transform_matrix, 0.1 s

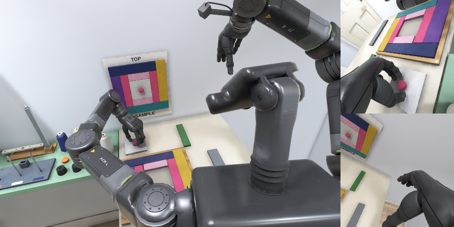R 437 -5 413, 0 0 -100, 100 0 0, 96, tips 15 -12 123, 21 106 124, 4 106 125, -13 107 122, -28 104 102. L 537 364 36, 0 0 -100, 50 87 0, 34, tips 14 -23 124, 24 -72 126, 6 -71 125, -10 -40 66, -21 -39 60. Base. Camera -177 178 640, 84 1 -55, -3 -100 -7
right matrix: 0.001 1.000 -0.003 0.437 1.000 -0.001 -0.005 -0.005 -0.005 -0.003 -1.000 0.413; gripper: 0.096; thumb: 0.015 -0.012 0.123; index: 0.021 0.106 0.124; middle: 0.004 0.106 0.125; ring: -0.013 0.107 0.122; little: -0.028 0.104 0.102
left matrix: -0.868 0.497 0.002 0.537 0.497 0.868 -0.001 0.364 -0.002 0.000 -1.000 0.036; gripper: 0.034; thumb: 0.014 -0.023 0.124; index: 0.024 -0.072 0.126; middle: 0.006 -0.071 0.125; ring: -0.010 -0.040 0.066; little: -0.021 -0.039 0.060
base: 0.000 0.000 0.000

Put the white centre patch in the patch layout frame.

right matrix: 0.000 1.000 -0.003 0.437 1.000 0.000 -0.005 -0.005 -0.005 -0.003 -1.000 0.413
left matrix: -0.867 0.498 0.002 0.537 0.498 0.867 -0.001 0.365 -0.003 0.000 -1.000 0.027; thumb: 0.015 -0.023 0.124; index: 0.024 -0.071 0.125; ring: -0.010 -0.040 0.065
